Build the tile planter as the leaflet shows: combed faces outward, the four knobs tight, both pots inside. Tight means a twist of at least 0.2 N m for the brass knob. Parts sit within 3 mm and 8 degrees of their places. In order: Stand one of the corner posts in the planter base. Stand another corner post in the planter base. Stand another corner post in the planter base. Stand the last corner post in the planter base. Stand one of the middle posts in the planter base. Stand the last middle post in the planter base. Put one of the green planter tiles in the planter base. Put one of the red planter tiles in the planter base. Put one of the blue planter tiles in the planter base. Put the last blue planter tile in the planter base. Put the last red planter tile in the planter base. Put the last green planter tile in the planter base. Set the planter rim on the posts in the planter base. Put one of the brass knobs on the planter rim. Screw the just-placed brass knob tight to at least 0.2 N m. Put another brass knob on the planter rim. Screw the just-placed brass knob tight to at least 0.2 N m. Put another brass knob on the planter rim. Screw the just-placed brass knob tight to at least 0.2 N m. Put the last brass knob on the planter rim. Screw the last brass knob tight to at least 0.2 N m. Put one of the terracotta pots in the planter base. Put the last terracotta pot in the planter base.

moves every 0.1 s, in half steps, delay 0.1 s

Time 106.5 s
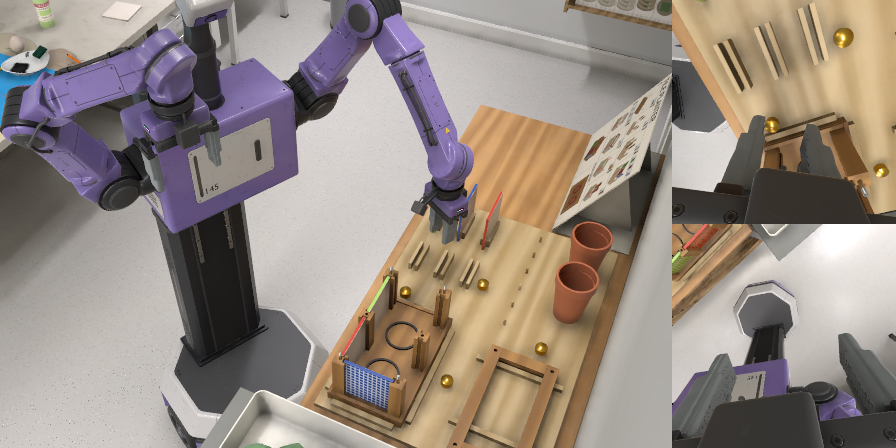C546 R439716490500600500418500442094e372705515 L560820553500600499556500417034e520707599

L580506667503442500500e512496567
L580506664503442500500e517502564
L574510652503446500500e519506547
L564518633503454500500e521510522
L548530599503466500500e525514505
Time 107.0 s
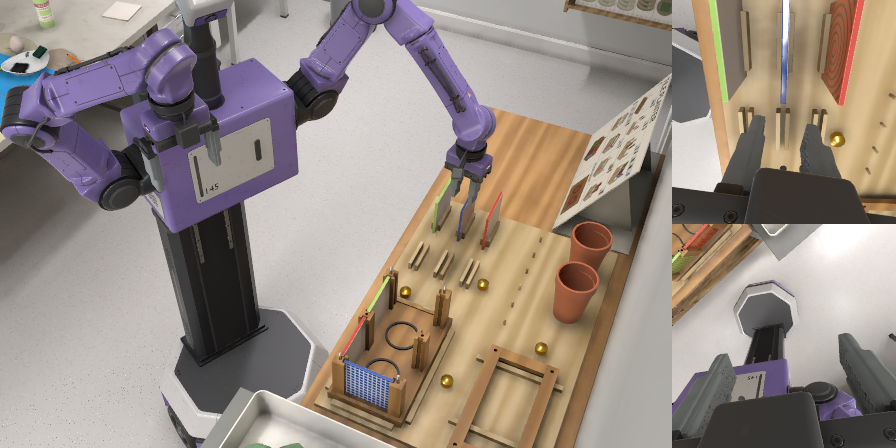C546 R439716490500600500418500442094e372705515 L576821584500600499583500444034e523707612

L530544561501478498500
L516544531
L507530514
hold
hold
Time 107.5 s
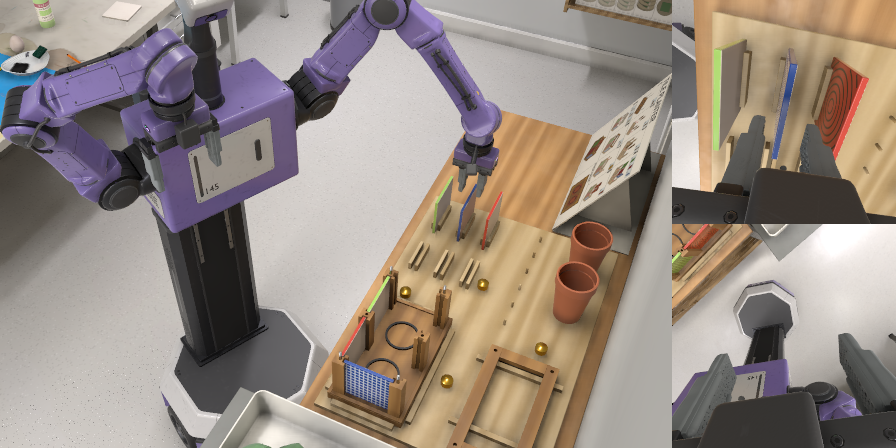C546 R439716490500600500418500442094e372705515 L581828594500600500589500455034e528710613

L499502502
hold
hold
L502520501
L500542503
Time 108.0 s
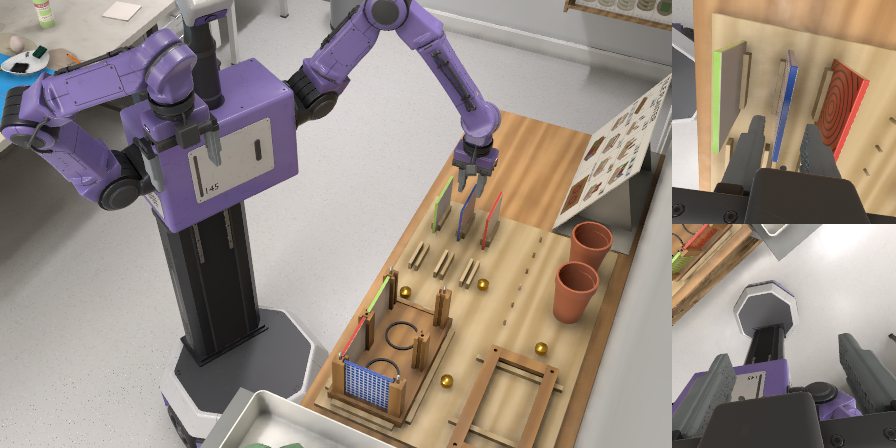C546 R439716490500600500418500442094e372705515 L581828595500600500589500455034e529710612

L500572503
L500590503
L500588503
L500570500
L500544500
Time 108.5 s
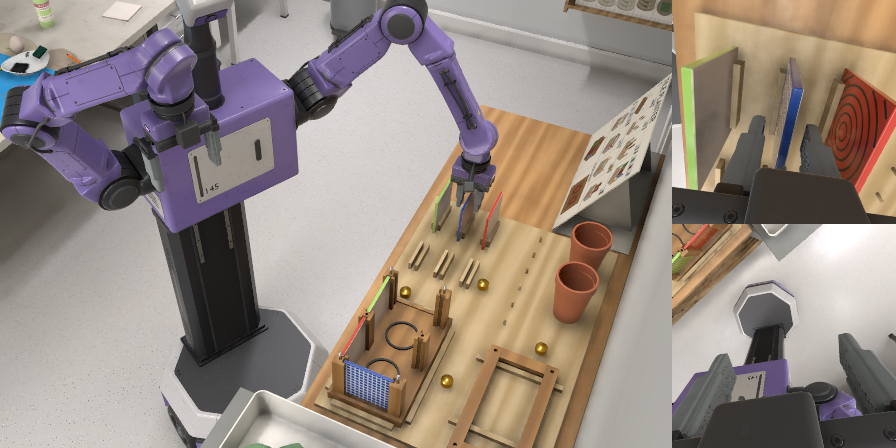C546 R439716490500600500418500442094e372705515 L581843595500600500589500455034e536717610

L499524502
L499512502
L500504500500500500466
hold
hold
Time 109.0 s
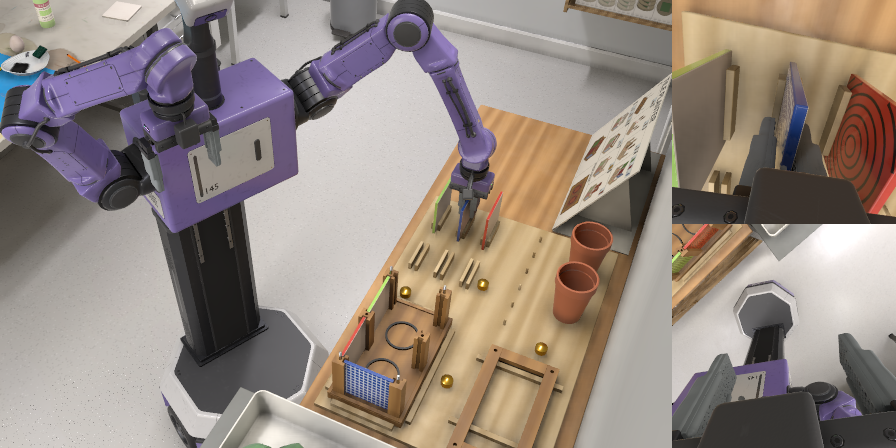C546 R439716490500600500418500442094e372705515 L581847595500600500589500455011e540720608

hold
L500496500
L500472500
L498440499
L497396497500502500500e438442522
L494362492500506500500e417430528
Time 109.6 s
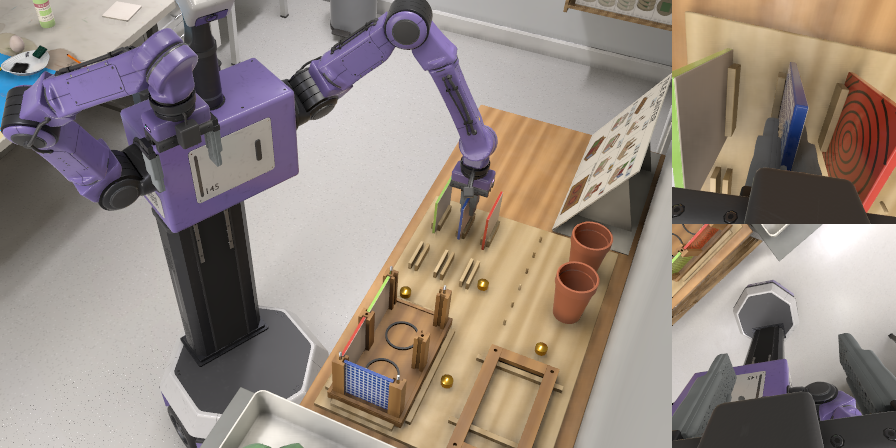C546 R439716490500600500418500442094e372705515 L581844595500600500589500454011e538718609

L483352468500522500500e406430516
L467364439500540500500e407438493
L448396400502562501500e422454482
L434426370502580501500
L424444350502592501500
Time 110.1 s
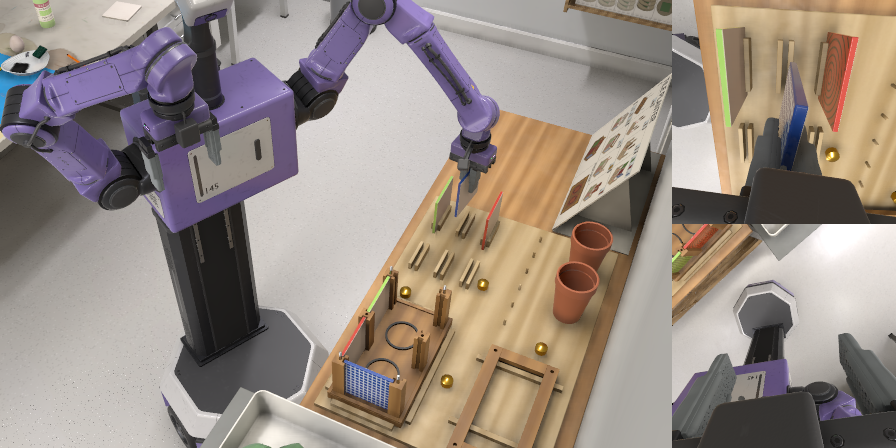C546 R439716490500600500418500442094e372705515 L577818587500600500580499439011e521705611

L420452343500598500500
L418454342500600500500
L416454340499600502500e495502475
L416454340499600502500e507508469
L416454340499598502500e521516468
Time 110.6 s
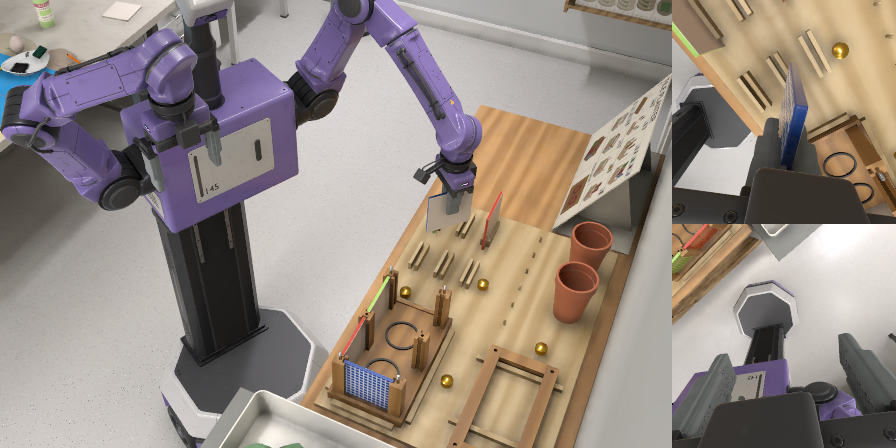C546 R439716490500600500418500442094e372705515 L561808557501600501527501404011e514703605

L421456347499594502500e523520459
L427462359499588502500e524522452
L442484388499570502500
L457508420499550502500
L474528453497530500500
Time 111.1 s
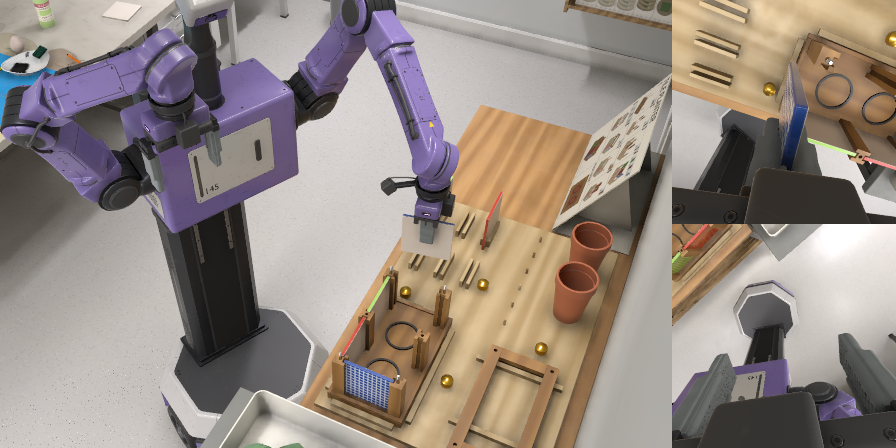C546 R439716490500600500418500442094e372705515 L546801529500600501466501406011e518706597

L488538477
L496542492
L498542499
L498542499
L498538499500500500500
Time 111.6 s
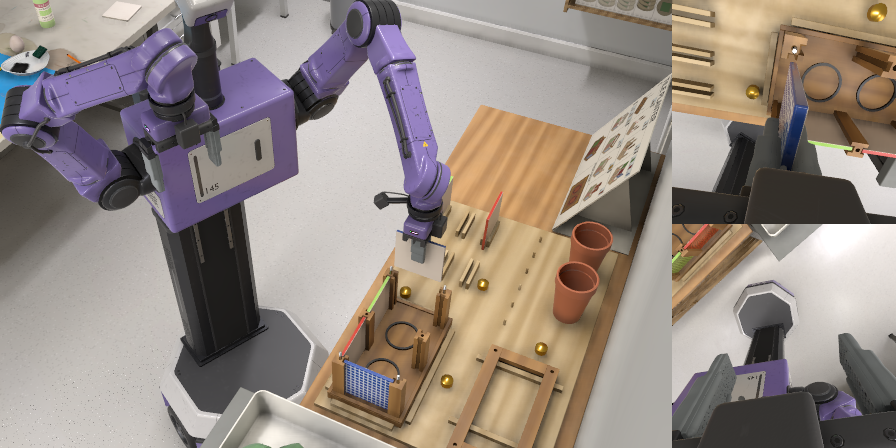C546 R439716490500600500418500442094e372705515 L543808523500600500454500411011e520710591

L500526500
L500514500
hold
hold
hold
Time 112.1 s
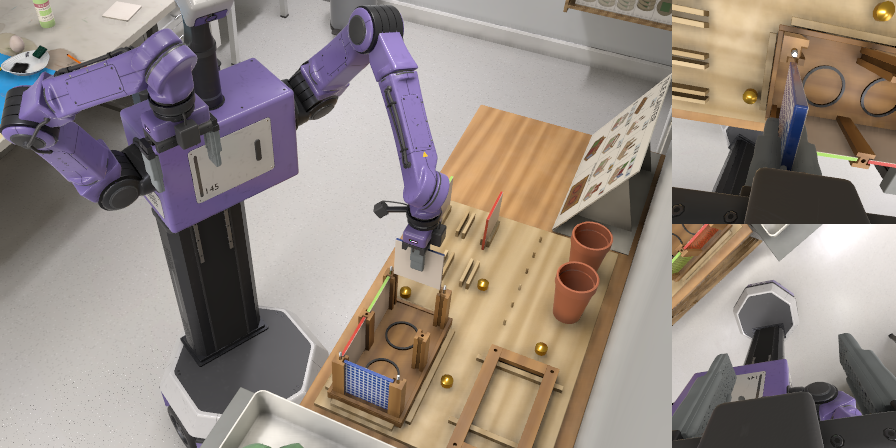C546 R439716489500600500418500442094e372705515 L543813523500600500454500411011e521711589

hold
L500500500
L502502501
L502506501500498500500
L502510501
L500514500
L500514500
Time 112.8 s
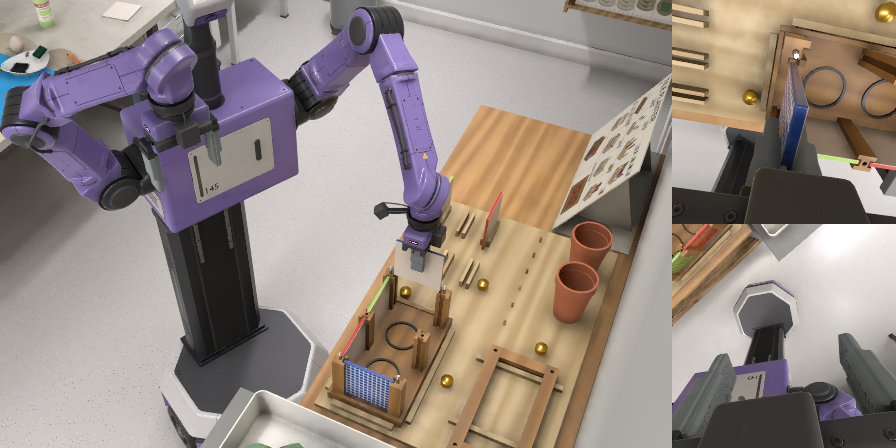C546 R439716490500600500418500442094e372705515 L543814523500600500455500411011e521711589

L500514500
L500512500
hold
L499504502
hold
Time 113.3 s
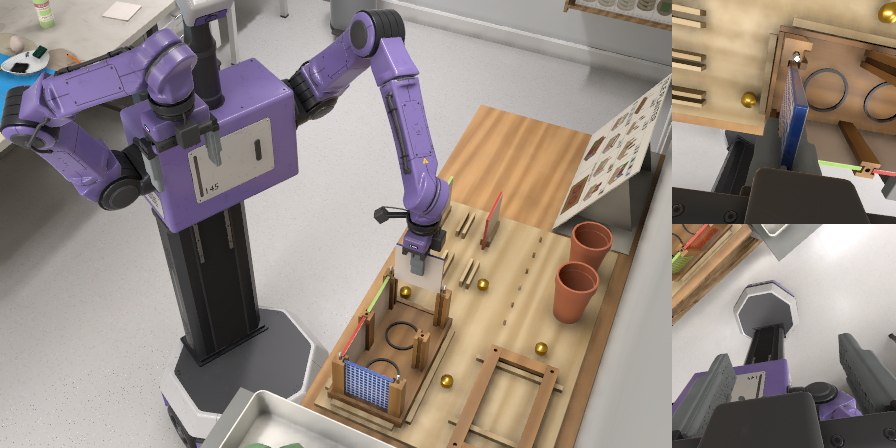C546 R439716490500600500418500442094e372705515 L543817523500600500455500411011e521712587

hold
hold
L500526500
L498556499
L500590500e522538461
L500606500e525548454
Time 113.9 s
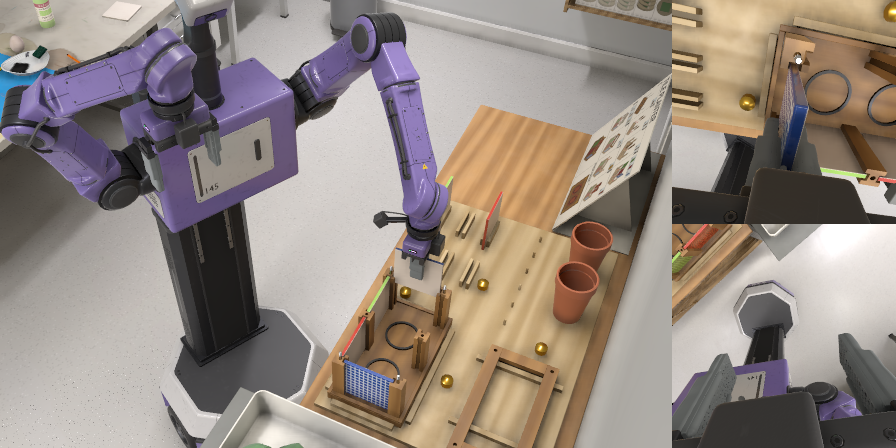C546 R439716490500600500418500442094e372705515 L543822523500600500455500411011e522714586

L500604500e524550455
L500590500
L499564502
L499542502
L499522502
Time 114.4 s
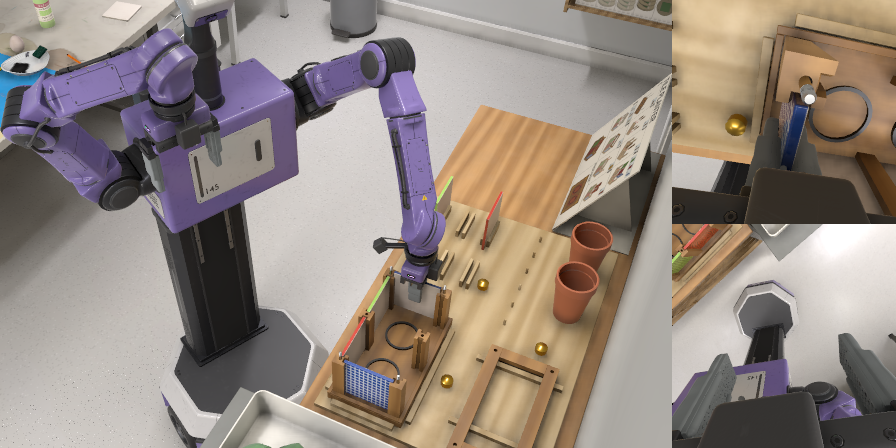C546 R439716489500600500418500442094e372705515 L543839523500600500455500411011e526722577

hold
hold
L500500500
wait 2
L500500500500500500519
hold
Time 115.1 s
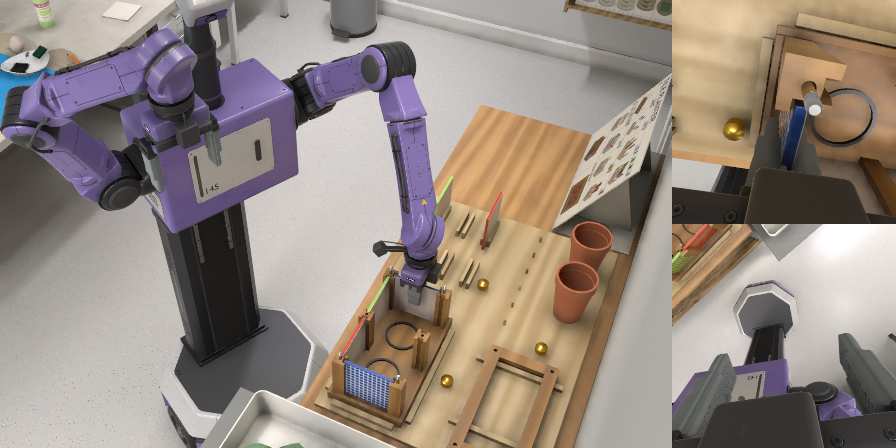C546 R439716490500600500418500442094e372705515 L543842523500600500455500411011e526724576

hold
hold
L500486500
L500462500
L500426500
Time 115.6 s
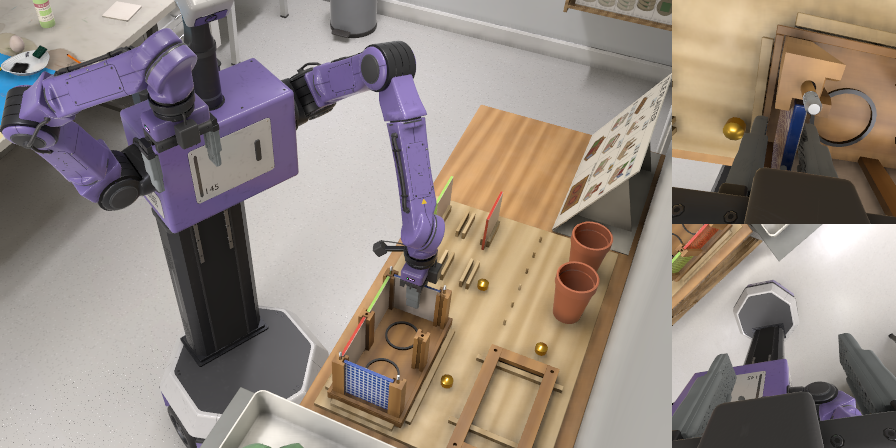C546 R439716490500600500418500442094e372705515 L543841523500600500455500411030e526724576

L500388500
L505376509500494500500
L518390525500484500500
L539426553502464501504e490460562
L566462586502442501500e500472562
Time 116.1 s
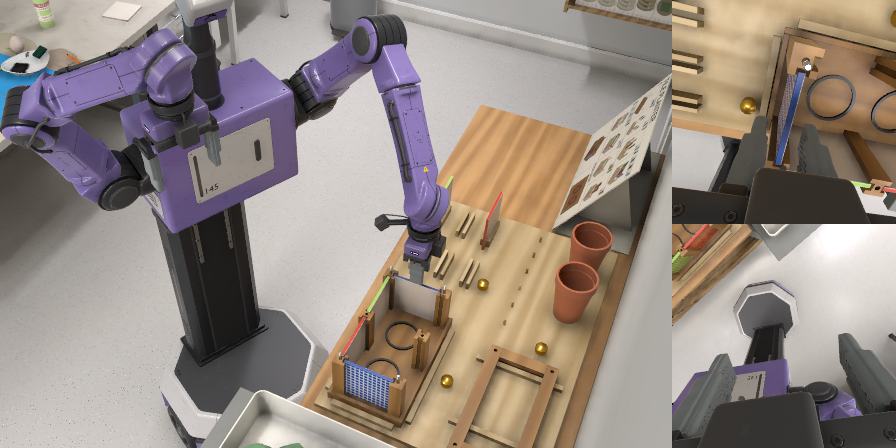C546 R439716490500600500418500442094e372705515 L545821525500600499459500409030e522714585

L589488612502424501500e507478560
L601500630500412500500e508484556
L605504636500406500500e509488552
L606506639500404500500e511494546
L607508640501404498500e517500540
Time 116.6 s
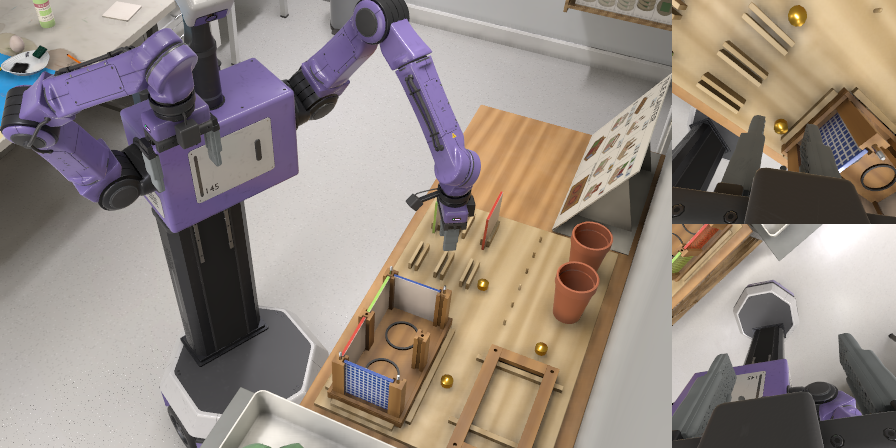C546 R439716490500600500418500442094e372705515 L561819544500600499505499400034e524710597

L610508640503402500500
L610508640503404500500
L610508640501404498500
L601512630501412498500
L586518613501424498500
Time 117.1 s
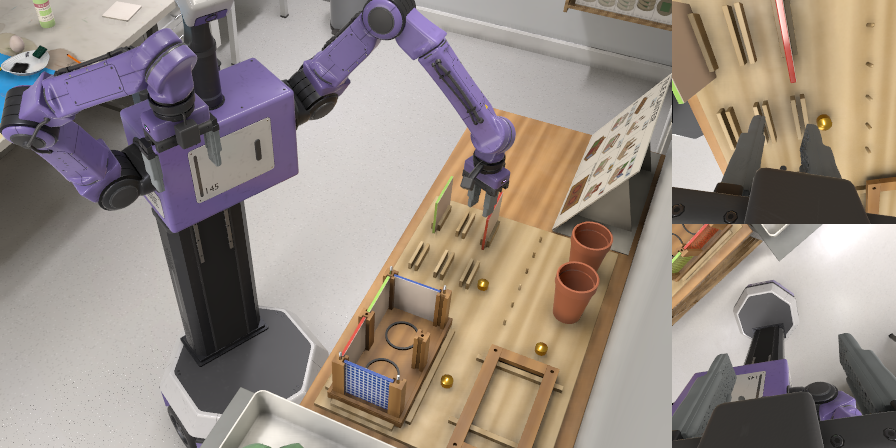C546 R439716490500600500418500442094e372705515 L585820574499600500571500429034e528711604

L562530582501444498500
L539544550501466498500
L519544524
L508530509
hold
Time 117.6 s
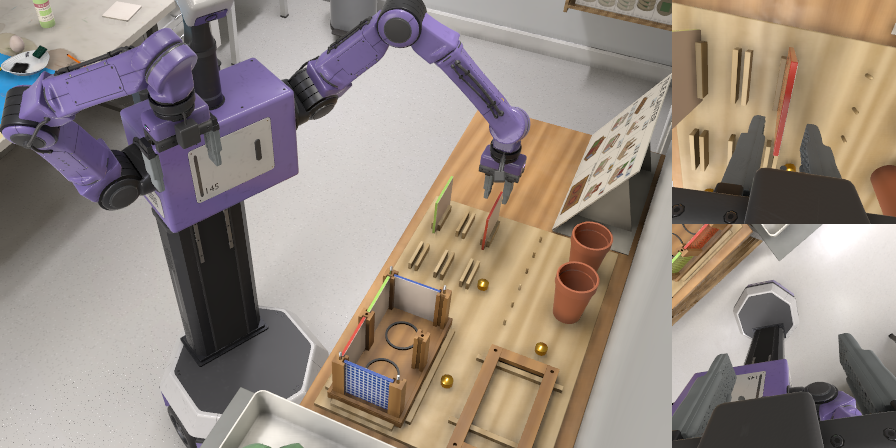C546 R439716490500600500418500442094e372705515 L595826587500600500589500454034e535716606

hold
hold
hold
hold
L502520501
L502544504e522522502
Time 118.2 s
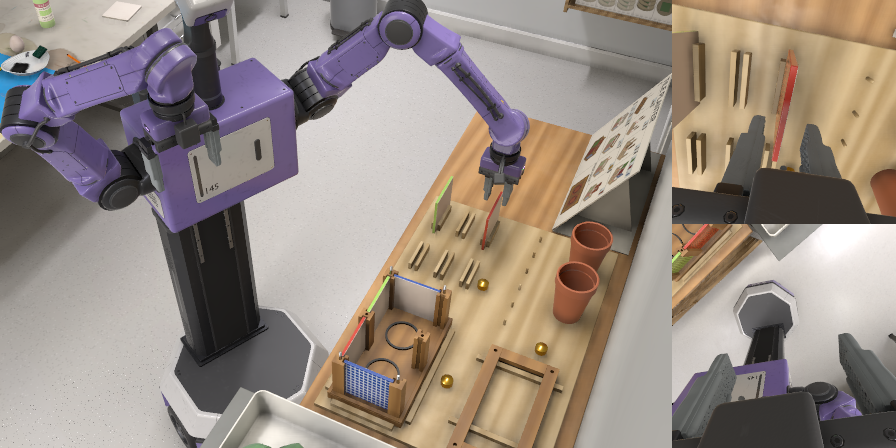C546 R439716490500600500418500442094e372705515 L596828587500600500589500455034e536717605

L502574504e535538498
L502590501e541548495
L500586500
L499570502
L500544500
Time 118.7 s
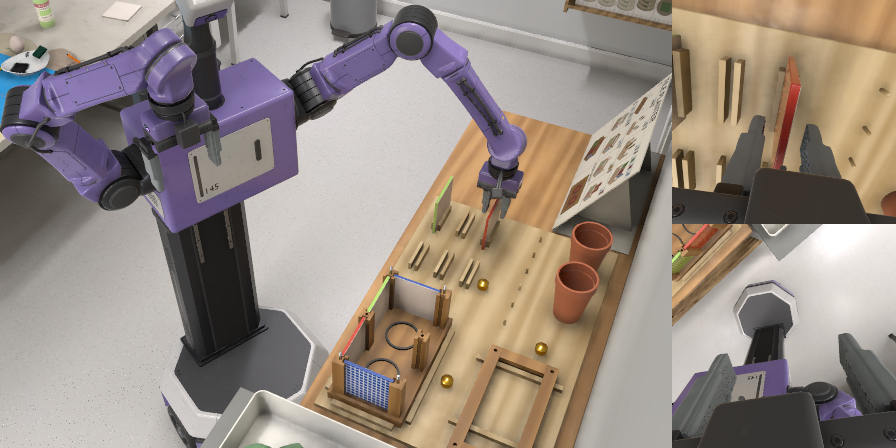C546 R439716490500600500418500442094e372705515 L596841588500600500589500454034e542724604

L499526502
hold
L498504499500500500466
hold
hold
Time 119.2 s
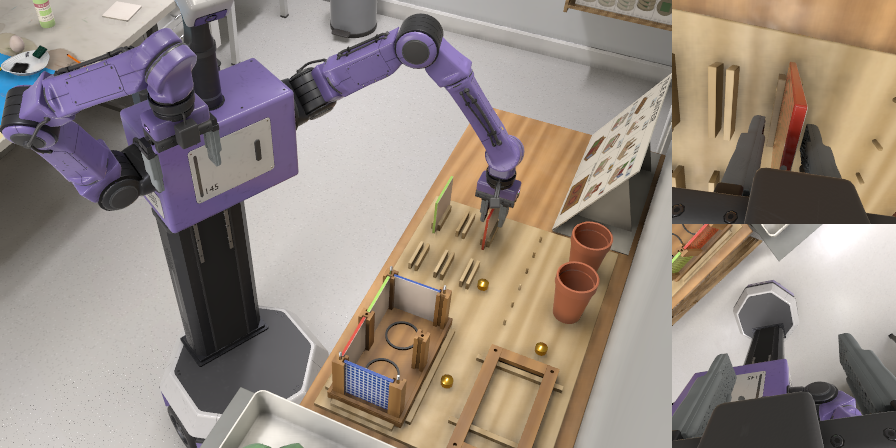C546 R439716490500600500418500442094e372705515 L596847588500600500589500455034e545728603

L500500500
L500494500
L500472500
L500442500
L498396499500502500500
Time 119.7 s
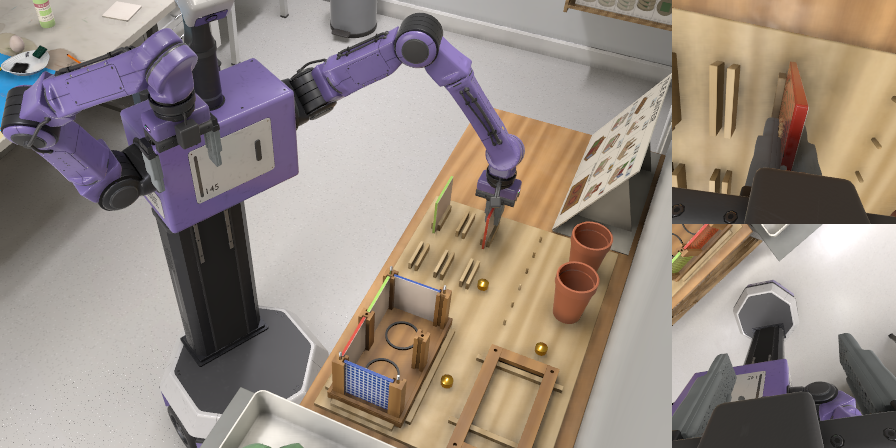C546 R439716490500600500418500442094e372705515 L596845588500600500589500454011e544727603

L495362493500508500500
L483352470500532500500
L469362443500560500500e434436523
L451392408502596501500e449454520
L439418382502624501500e466470516
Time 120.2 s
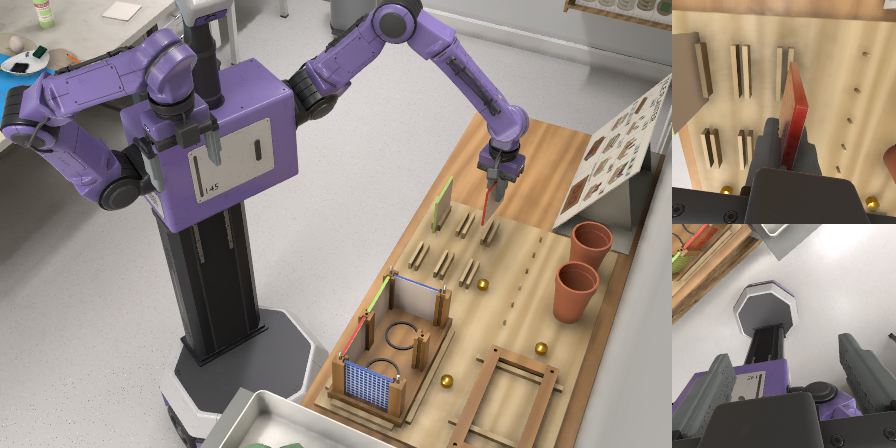C546 R439716490500600500418500442094e372705515 L593820582500600500578499438011e533714607

L430438365502642501500e481484510
L427446356500648500500e493494505
L425448355500650500500e503504500
L425448355499650502500
L425448355499650502500
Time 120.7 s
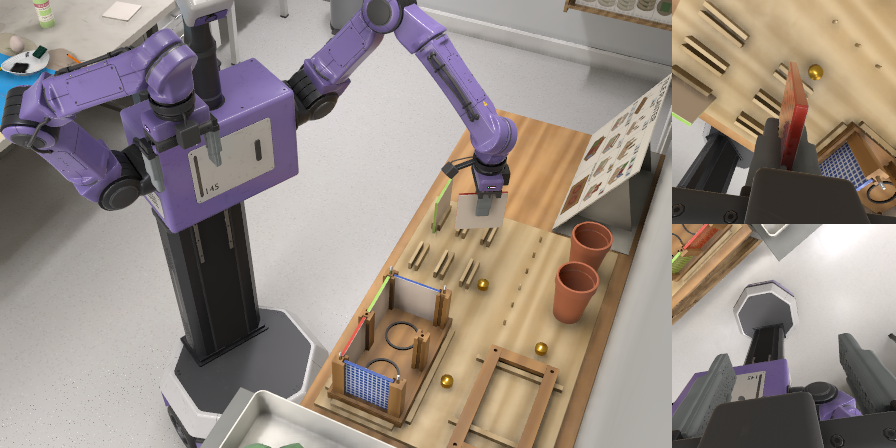C546 R439716490500600500418500442094e372705515 L579808556500600501493501400011e529711608

L427448356499650502500
L427450356497650500500
L425450355497650500500
L425450355497650500500e521536434
L425452358500648500500e517542423
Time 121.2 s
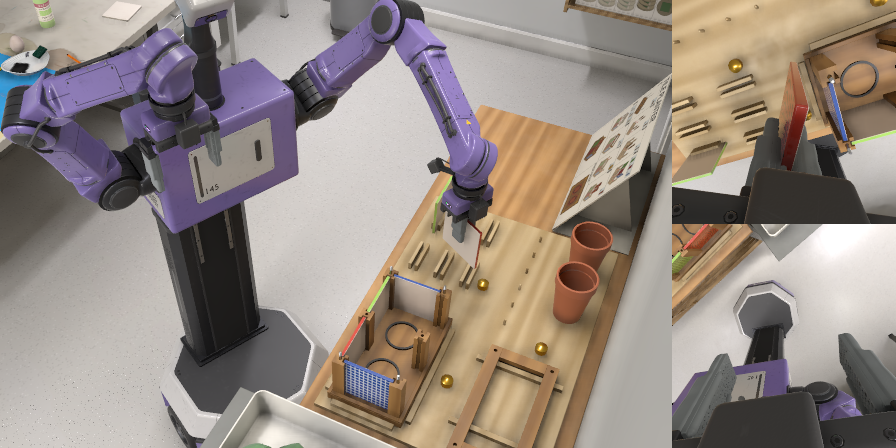C546 R439716490500600500418500442094e372705515 L564798527500600500410500456011e532715601

L432462369500636500500
L441476386499620502500
L455506416499588502500
L471536445497558500500
L484558472497532500500
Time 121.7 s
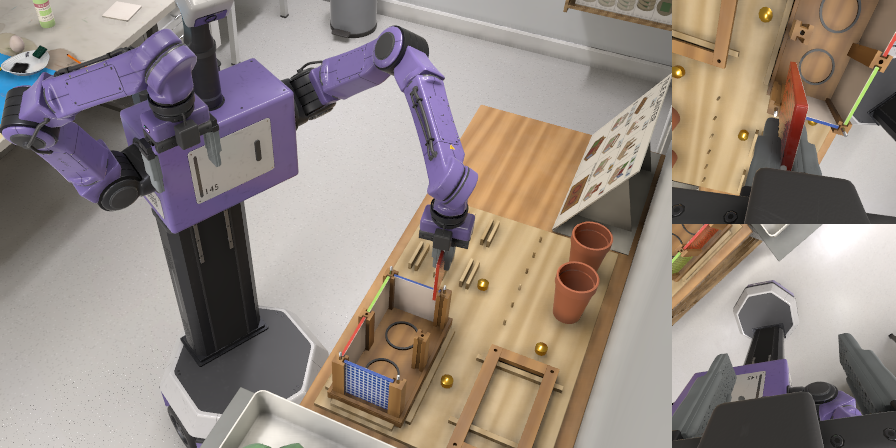C546 R439716489500600500418500442094e372705515 L551794504500600501407500537011e533723586

L493566489
L497568497
L500568500
L500564500
L499556502
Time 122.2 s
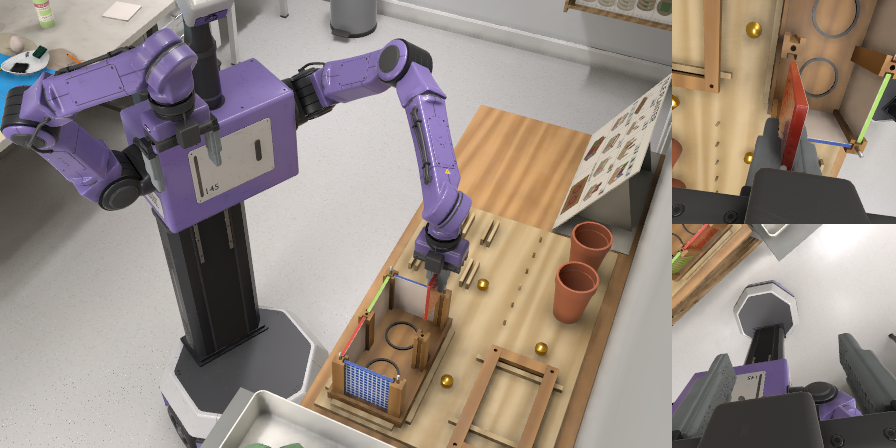C546 R439716490500600500418500442094e372705515 L550807502500600500411500546011e535728582

L499538502
hold
hold
hold
hold
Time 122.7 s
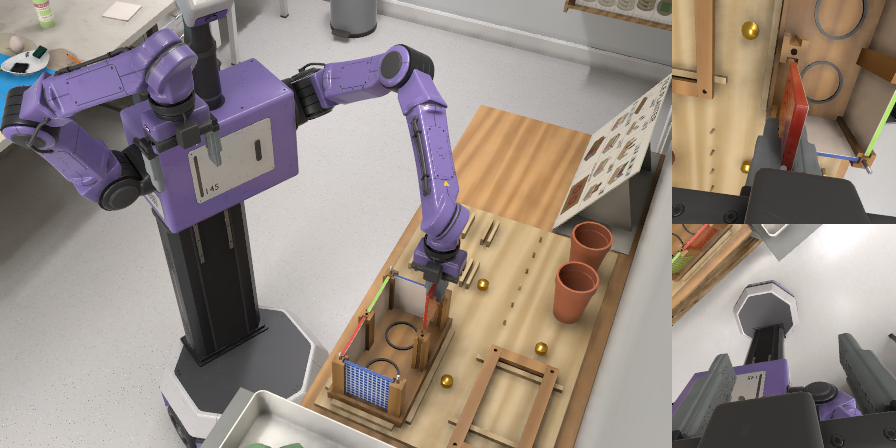C546 R439716490500600500418500442094e372705515 L550813502500600500411500546011e536730580

hold
L502500501
L502502501500498500500
L500506503
L499510502
L499512502
L500514500
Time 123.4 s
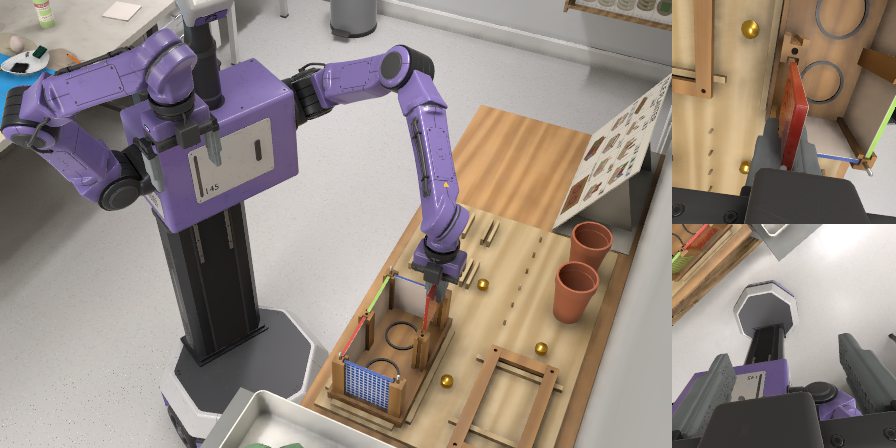C546 R439716490500600500418500442094e372705515 L550814502500600500411500545011e536730580

L500514500e507510498
L500514500
L498510499
hold
hold
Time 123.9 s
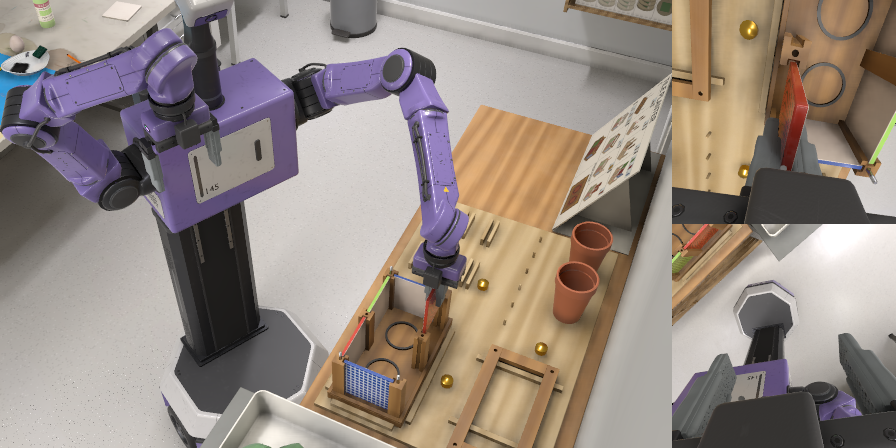C546 R439716490500600500418500442094e372705515 L550817502500600500411500545011e537732580

hold
L499526502
L500556503
L500590503
L500606500
L500604500
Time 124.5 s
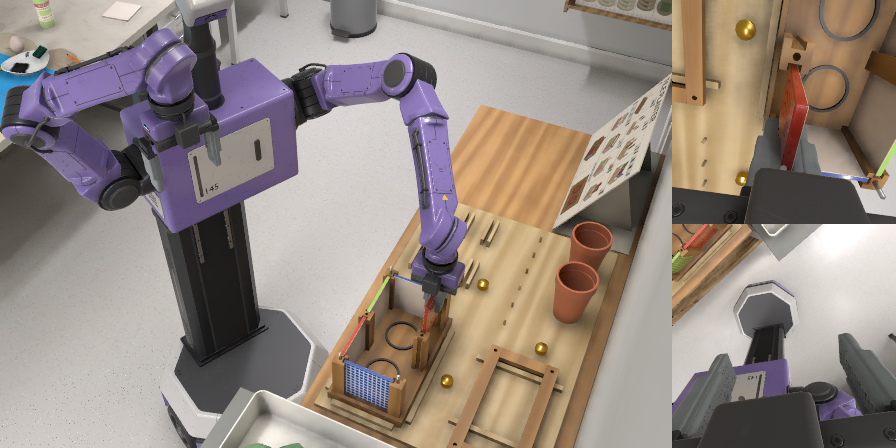C546 R439716490500600500418500442094e372705515 L550824502500600500411500545011e538735578

L500590500
L499566502
L499542502e506526489
L499522502e507516498
hold
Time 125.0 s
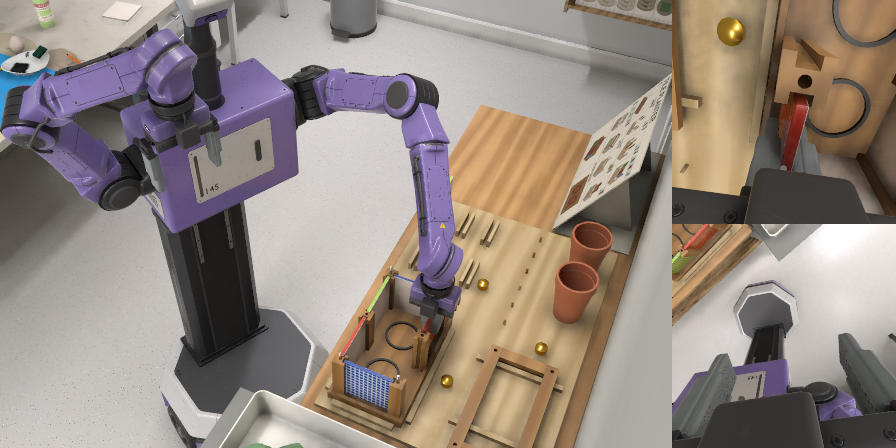C546 R439716489500600500418500442094e372705515 L550840502500600500411500545011e539743573

L500502500
hold
hold
L500500500500500500519
hold
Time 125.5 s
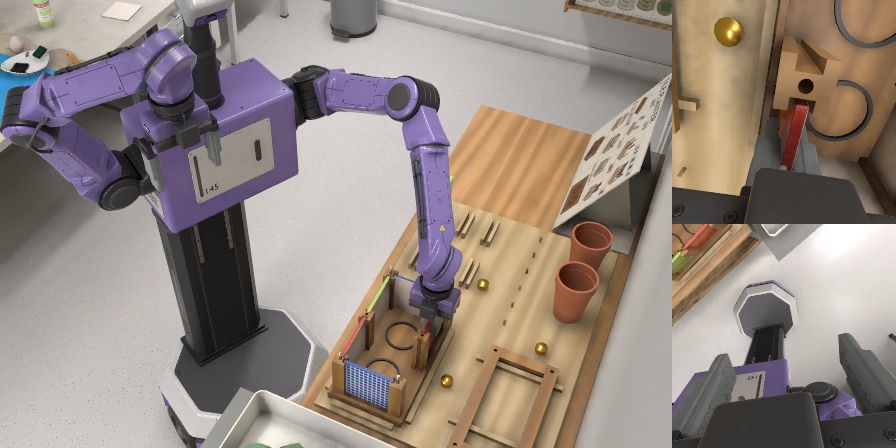C546 R439716490500600500418500442094e372705515 L550842502500600500411500545015e539744573

hold
hold
L500486500
L500458500
L500418503500498500500
L501376508500494500500
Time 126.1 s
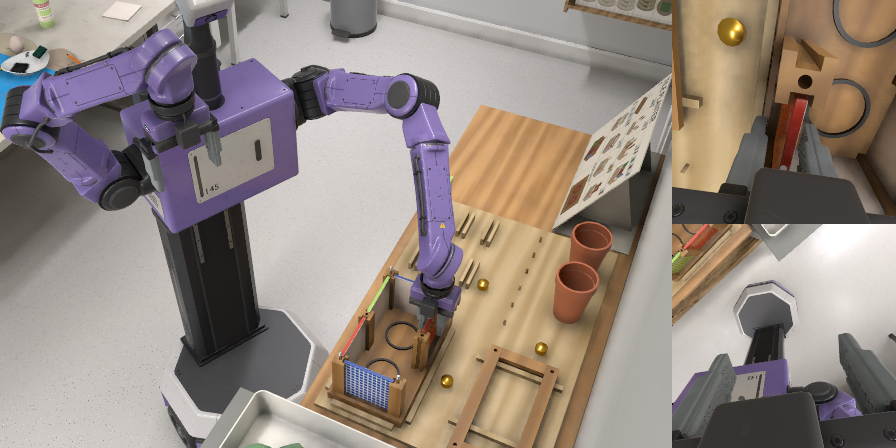C546 R439716489500600500418500442094e372705515 L550840502500600500411500545030e539743574

L503362528500476500500
L508376559500448500500
L514412600502412501504e486414589
L520454633502382501500e484416601
L524484657502360501500e476420605
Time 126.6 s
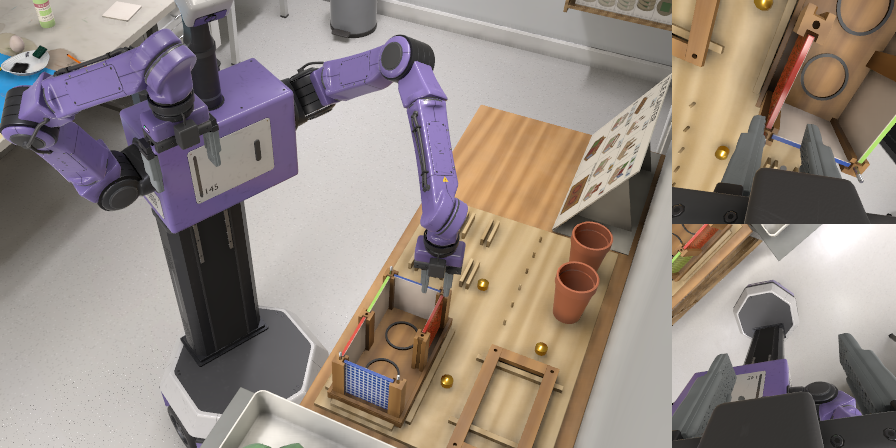C546 R439716489500600500418500442094e372705515 L551816512501600499401501516034e537727585

L523502670502350501500
L524508675502344501500
L524510675502342501500
L524510675502342501500
L525510674502342501500
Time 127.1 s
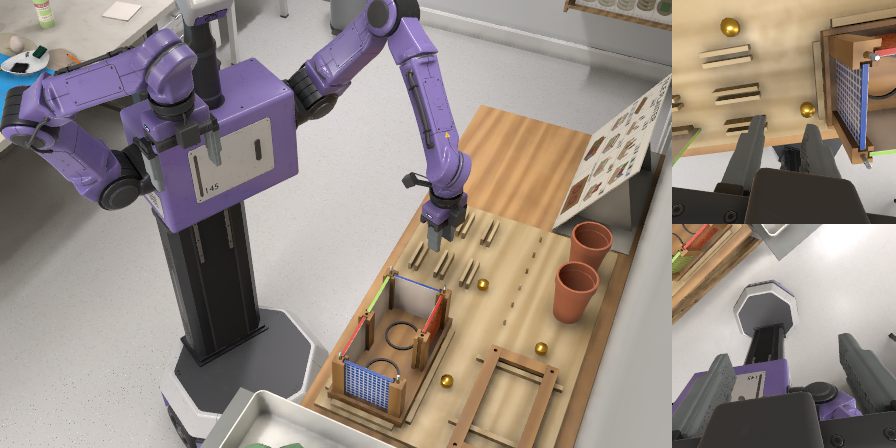C546 R439716490500600500418500442094e372705515 L557816541501600499427500431034e530712604

L527508675502344501500e435458547
L527508675500342500500
L524508675500344500500e439470514
L524510675502344501500e443476481
L523514661502356501500e458486447
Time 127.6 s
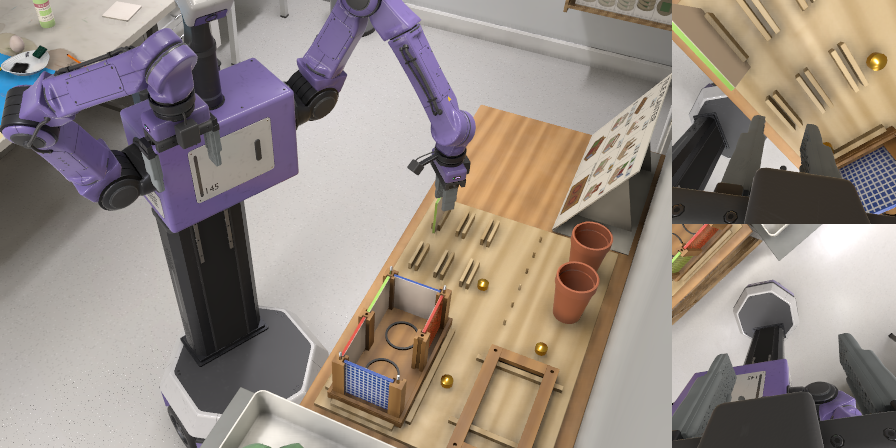C546 R439716490500600500418500442094e372705515 L563819579500600499535499406034e517703613

L522524637503374500500e482500434
L517538602503406497500e510512444
L512552564503442497500e533520463
L506550534
L503534515
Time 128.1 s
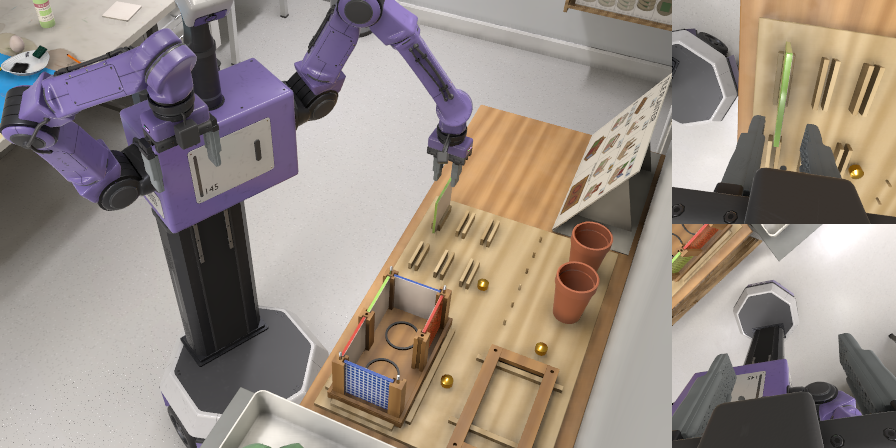C546 R439716489500600500418500442094e372705515 L566824600500600499587500450034e515703605

hold
hold
hold
hold
hold
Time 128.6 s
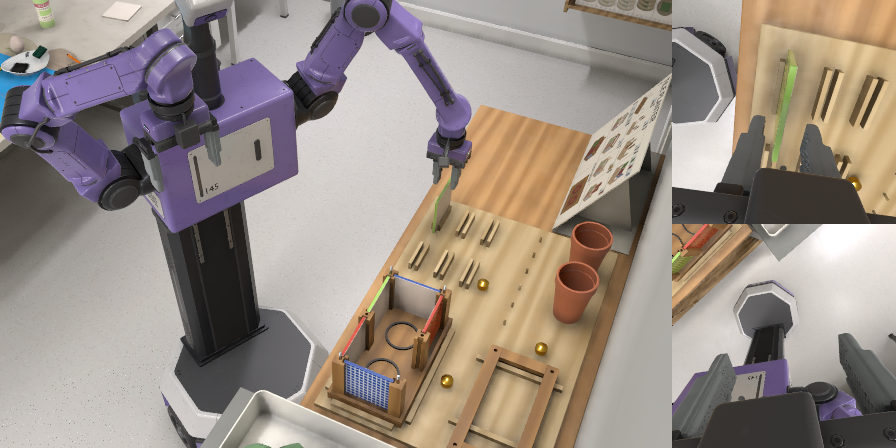C546 R439716490500600500418500442094e372705515 L567828602500600500589500454034e518705604

L500520503
L502544504
L500572503
L500590503
L500586500
L500570500
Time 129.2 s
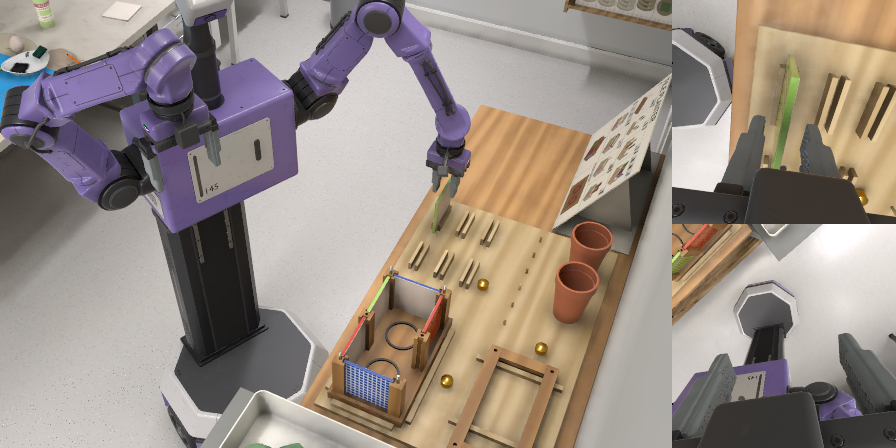C546 R439716490500600500418500442094e372705515 L567837602500600500589500454034e526709603

L500544500
L497526500
hold
L500504500500500500466
hold
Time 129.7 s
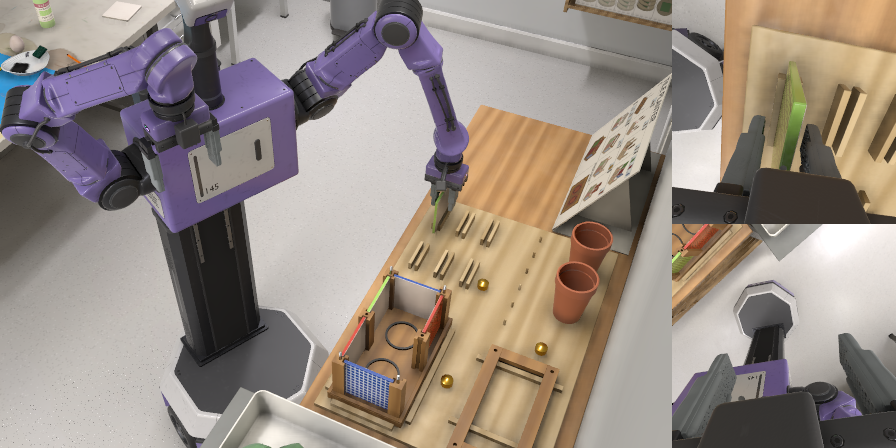C546 R439716490500600500418500442094e372705515 L567847602500600500589500454034e533715603

hold
hold
L500496500
L500474500
L500446500
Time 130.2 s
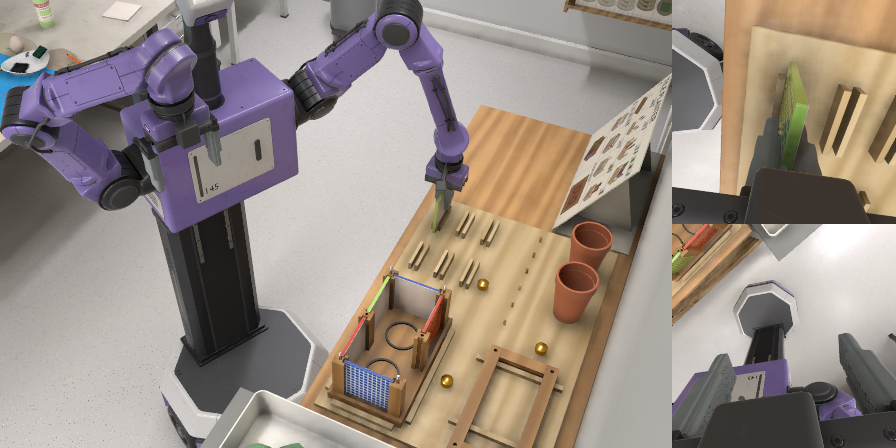C546 R439716490500600500418500442094e372705515 L567847602500600500589500454011e533715603

L500402500
L500368497500502500500
L496348486500510500500
L490348468500524500500e370446476
L482376431500550500500e378468446
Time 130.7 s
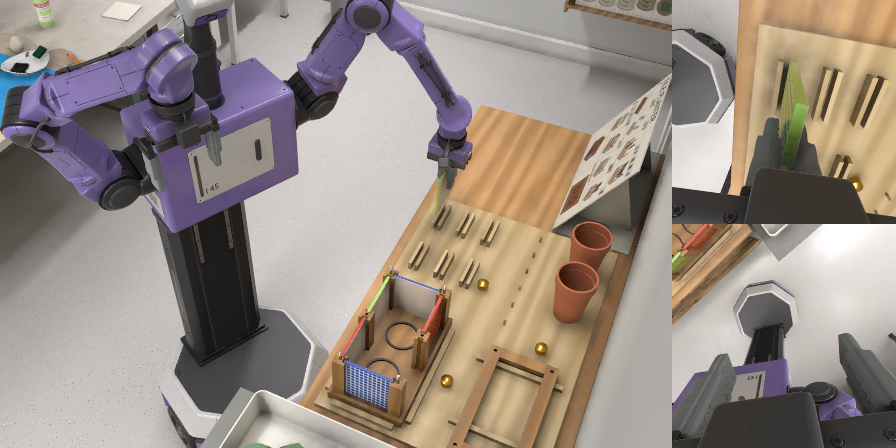C546 R439716490500600500418500442094e372705515 L567826601500600500588500452011e518705603

L474410390500576500500e398488426
L468444357502598501500e424500438
L463466340500610503500e452504458
L460478332500616503500e475504477
L458482331499620502500e493504484
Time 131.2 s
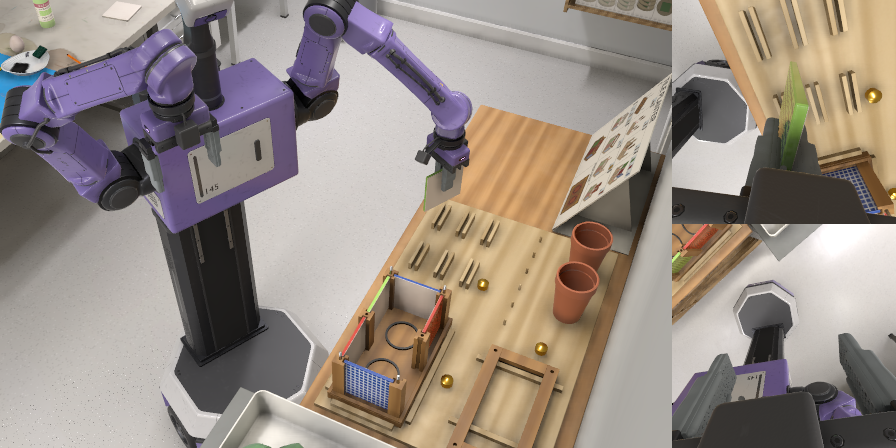C546 R439716489500600500418500442094e372705515 L561811578500600501548501412011e499702593

L459482329499620502500e506506484
L459482329497622500500e517510480
L459484326499620502500
L459484326499620502500
L459484326499620502500
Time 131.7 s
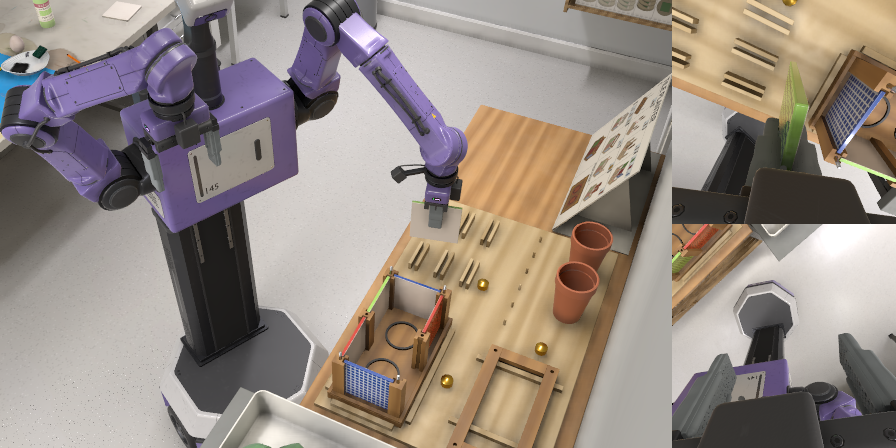C546 R439716490500600500418500442094e372705515 L553807545500600501469501405011e499703588

L458482328499622502500e552536460
L458482328497620500500e554546451
L459482326497620500500e551556441
L461484328497620500500e544570428
L461484328499620502500e537584417
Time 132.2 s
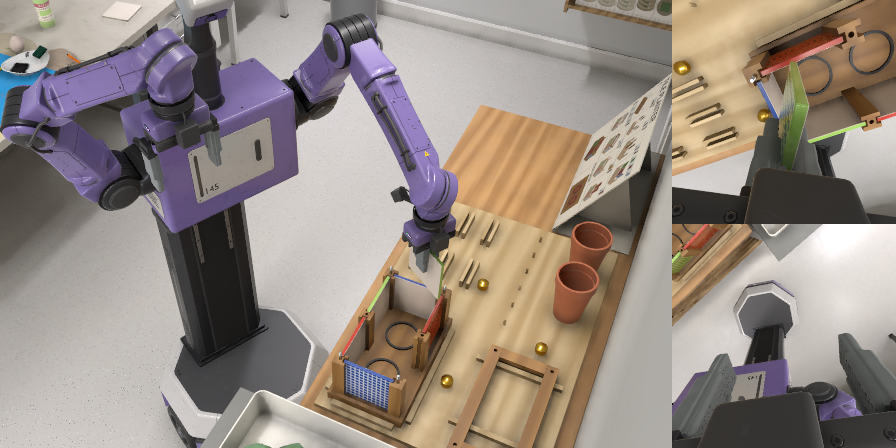C546 R439716490500600500418500442094e372705515 L545805515500600501413501451011e508711579

L461486330499618502500
L462492339497612500500
L469516365497596500500
L474544396497574500500
L484560435497546500500
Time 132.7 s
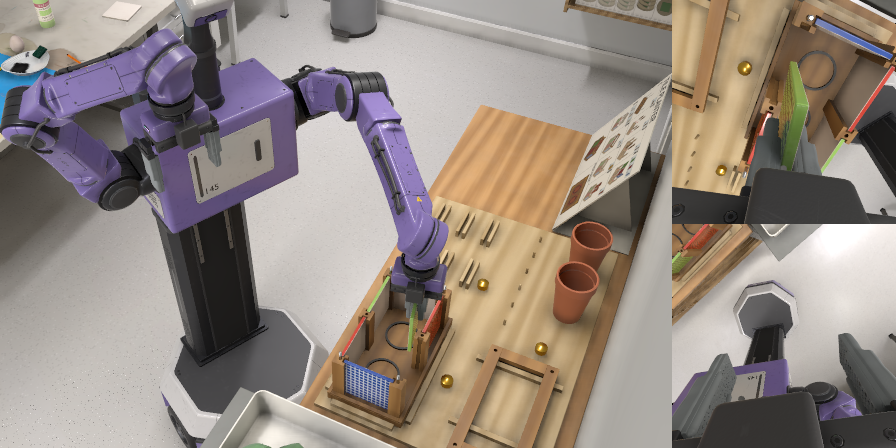C546 R439716489500600500418500442094e372705515 L537803482500600501404500527011e513731561

L491562467497524500500
L497542487
hold
L498508499
hold
